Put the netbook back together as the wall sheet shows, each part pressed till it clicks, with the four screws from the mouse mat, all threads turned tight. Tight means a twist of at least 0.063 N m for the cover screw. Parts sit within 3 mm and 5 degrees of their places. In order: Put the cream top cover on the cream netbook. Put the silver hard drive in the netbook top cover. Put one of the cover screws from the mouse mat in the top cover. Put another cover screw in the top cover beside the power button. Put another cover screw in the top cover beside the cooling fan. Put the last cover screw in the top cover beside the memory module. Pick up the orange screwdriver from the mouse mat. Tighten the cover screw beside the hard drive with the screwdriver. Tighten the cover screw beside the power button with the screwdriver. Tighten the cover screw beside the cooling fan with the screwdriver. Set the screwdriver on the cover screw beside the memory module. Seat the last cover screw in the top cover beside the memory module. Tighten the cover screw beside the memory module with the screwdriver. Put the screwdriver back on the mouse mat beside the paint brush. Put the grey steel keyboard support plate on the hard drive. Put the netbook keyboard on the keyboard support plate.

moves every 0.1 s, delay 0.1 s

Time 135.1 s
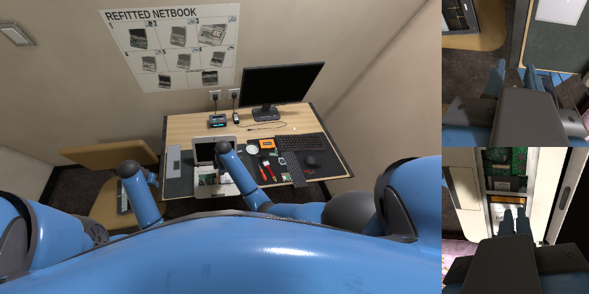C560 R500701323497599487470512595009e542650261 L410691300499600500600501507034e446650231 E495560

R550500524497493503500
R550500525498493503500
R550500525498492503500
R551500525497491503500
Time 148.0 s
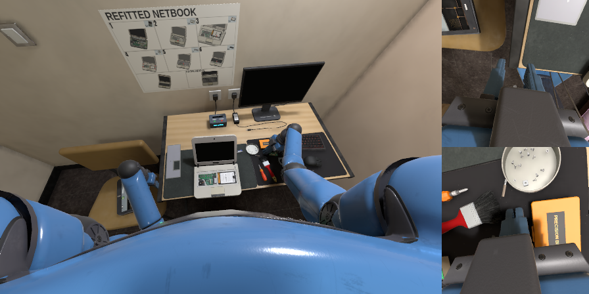C560 R567712359453587488486506599003e567636295 L410691300499600500600501507034e446650231 E495560

hold
hold
hold
hold
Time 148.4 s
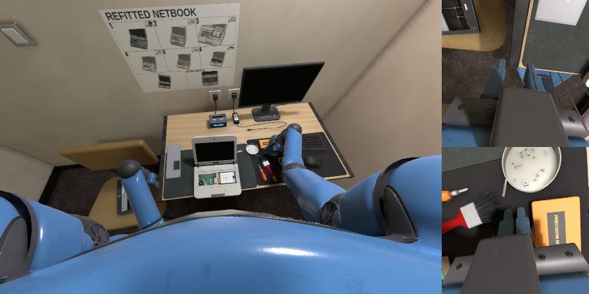C560 R567712359453587488486506599009e567636295 L410691300499600500600501507034e446650231 E495560

hold
R500496499500493500500
R500492499500485500500
R500493499500477500500
R500498498500473500500
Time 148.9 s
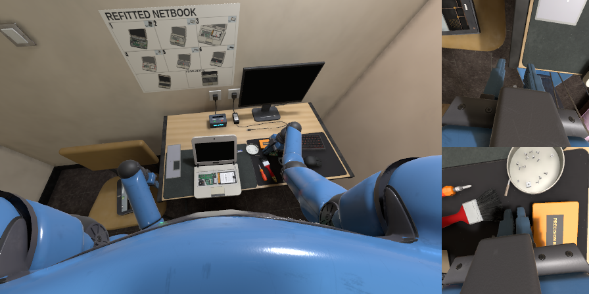C560 R567710359454587483475506597009e567634297 L410691300499600500600501507034e446650231 E495560

R500499498500482500500
hold
hold
R500500500500500500500
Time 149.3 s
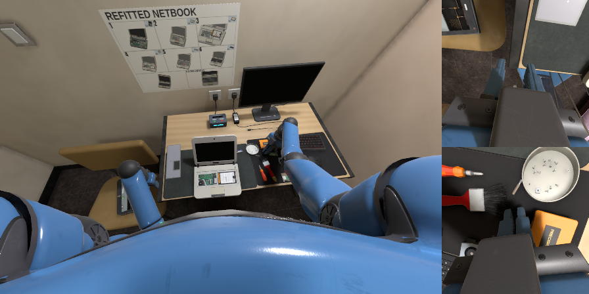C560 R567710358460587472451505587009e568630303 L410691300499600500600501507034e446650231 E495560

R500500500
hold
hold
R500502500
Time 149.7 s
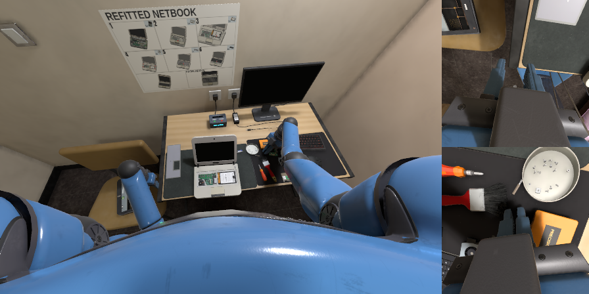C560 R567710358460587472451505587009e567630304 L410691300499600500600501507034e446650231 E495560

R500505500
R500506500
R501505500
hold
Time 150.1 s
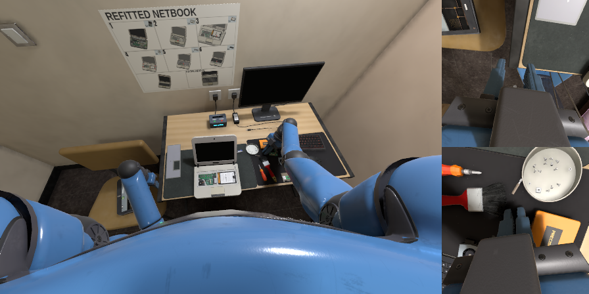C560 R567712358460587472451506587009e568629305 L410691300499600500600501507034e446650231 E495560

hold
hold
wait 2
R500500499500501500497
hold
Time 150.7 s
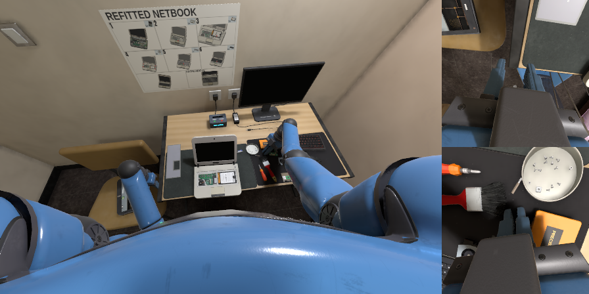C560 R567712358460587472451505587009e568628305 L410691300499600500600501507034e446650231 E495560

hold
R500500500
hold
hold
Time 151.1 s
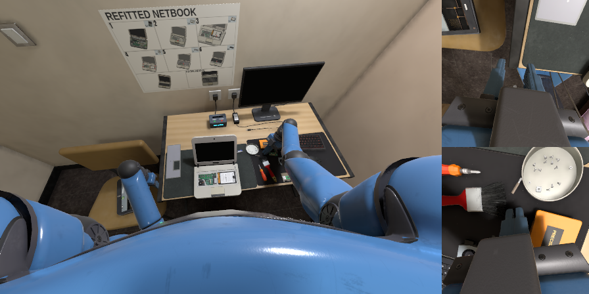C560 R567712358460587472452505587003e568629305 L410691300499600500600501507034e446650231 E495560

hold
hold
hold
hold
R500500500500500500505
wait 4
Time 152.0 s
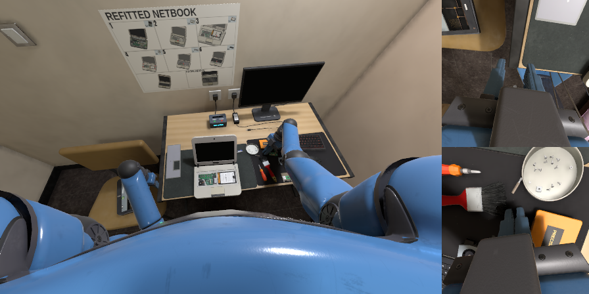C560 R567712358460587472452505587007e568629305 L410691300499600500600501507034e446650231 E495560

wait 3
R500500500502498501500
R500500500505497503500
R500500499506497504500
R500500498506497503500
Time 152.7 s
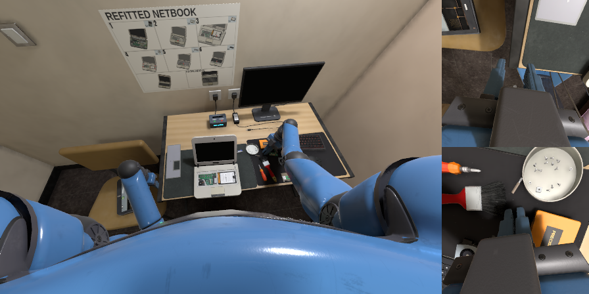C560 R567712358459587475450501586007e568630303 L410691300499600500600501507034e446650231 E495560

R500500499504498502500
hold
hold
R499500500500500500497
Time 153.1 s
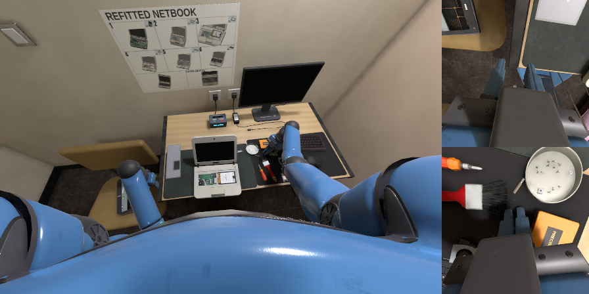C560 R567712358456587478447495585008e568632300 L410691300499600500600501507034e446650231 E495560

hold
hold
hold
hold
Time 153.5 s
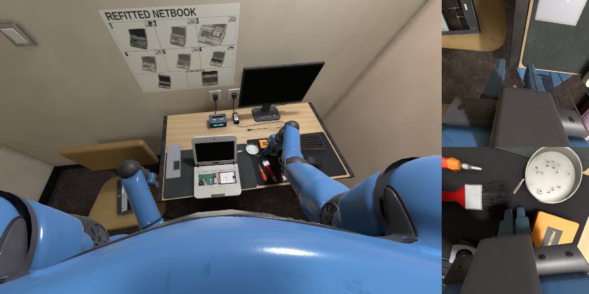C560 R567712358457587478447495585008e568632300 L410691300499600500600501507034e446650231 E495560

R500500500500500500504
R500500500500500500497
hold
hold
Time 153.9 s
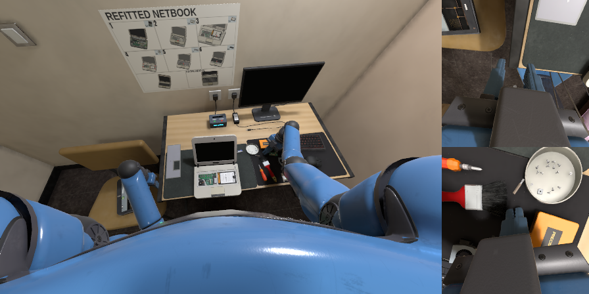C560 R567712358457587478447495585003e568632300 L410691300499600500600501507034e446650231 E495560

R500500500500500500509
hold
R500500500500500500490
hold
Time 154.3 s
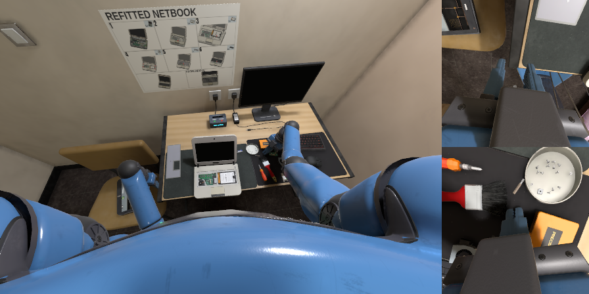C560 R567712358456587478447495585003e568632300 L410691300499600500600501507034e446650231 E495560

R500500500500500500509
hold
R500500500500500500490
hold
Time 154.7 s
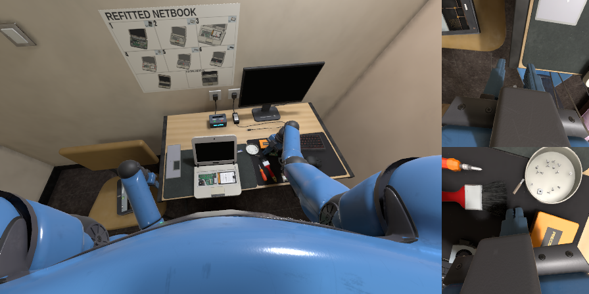C560 R567712358456587478447495585003e568632300 L410691300499600500600501507034e446650231 E495560

R500500500500500500509
hold
hold
hold
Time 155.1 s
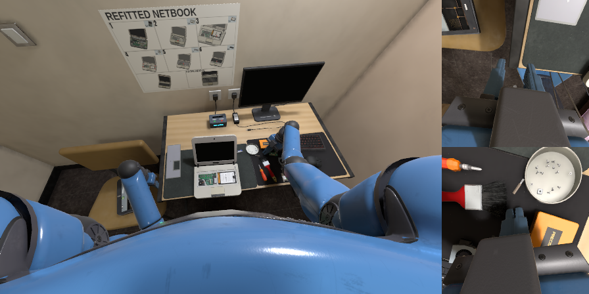C560 R567712358456587478447495585003e568632300 L410691300499600500600501507034e446650231 E495560

hold
hold
hold
R500500499500500500510
